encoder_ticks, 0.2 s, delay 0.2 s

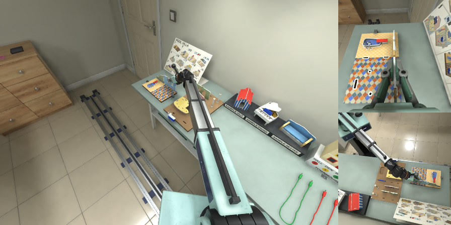R joints -12 85 174 174 -140 46 -54, 962 294 86, 54 59 -61, 74 -68 0, 3. Torso joints 618. Base. Camera 31 180 789, 64 8 -77, 13 -99 0
1917,3016,174,174,460,2572,1429,3,618,0,0,2048

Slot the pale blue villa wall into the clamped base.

1917,3013,174,174,461,2570,1427,0,618,0,0,2048
